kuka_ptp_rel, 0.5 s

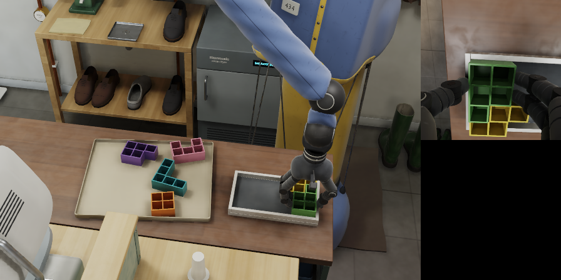R joints 115 -11 -121 95 -53 22 -97, 642 269 57, 0 -1 -100, 39 -92 1, 62, tips 0 -43 176, 15 42 178, -15 42 178. Torso joints 699. Base. Camera 1671 592 1266, -62 -39 -68, -53 85 1

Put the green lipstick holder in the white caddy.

PTP_REL {A1 -0.29, A2 -0.10, A3 -0.13, A4 -0.06, A5 0.07, A6 -0.26, A7 0.02}
GRIP(66.8)
SET_thumb({thumb_x 0.0, thumb_y -14.8, thumb_z 2.2})
SET_index({index_x 0.0, index_y 13.3, index_z 1.4})
SET_middle({middle_x 0.0, middle_y 13.3, middle_z 1.5})
